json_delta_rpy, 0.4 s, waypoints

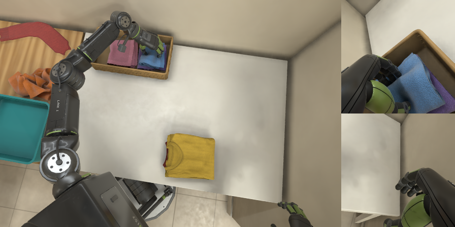R 480 -351 188, -4 6 -100, 91 41 -1, 60, tips 15 9 124, 21 84 125, 4 85 125, -12 85 122, -28 87 110. L 534 480 57, -1 0 -100, -68 74 1, 50, tips 15 -16 125, 21 -81 126, 4 -81 126, -13 -79 123, -28 -81 111. Base. Camera 327 60 897, 11 15 -98, 79 -62 0

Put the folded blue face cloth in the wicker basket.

{"right": {"position": {"x": 0.0, "y": 0.2, "z": 0.0}, "rotation": {"roll": -0.1, "pitch": -0.1, "yaw": 0.1}, "thumb": {"thumb_x": 0.0, "thumb_y": -0.1, "thumb_z": -0.3}, "index": {"index_x": 0.0, "index_y": -0.2, "index_z": 0.0}, "middle": {"middle_x": 0.0, "middle_y": 0.1, "middle_z": 0.4}, "ring": {"ring_x": -0.5, "ring_y": -0.7, "ring_z": -0.6}, "little": {"little_x": 0.1, "little_y": 0.0, "little_z": 0.0}}, "left": {"position": {"x": -2.7, "y": 1.3, "z": 2.6}, "rotation": {"roll": 0.2, "pitch": 0.6, "yaw": 0.2}, "grip": 0.78, "thumb": {"thumb_x": 0.2, "thumb_y": 13.0, "thumb_z": -1.2}, "index": {"index_x": 0.0, "index_y": -10.7, "index_z": -0.2}, "middle": {"middle_x": 0.0, "middle_y": -14.1, "middle_z": -0.4}, "ring": {"ring_x": 0.7, "ring_y": -11.3, "ring_z": -1.7}, "little": {"little_x": 0.3, "little_y": -10.6, "little_z": -2.2}}, "base": {"forward": 0.1, "left": 0.0, "turn_left": 0.0}}
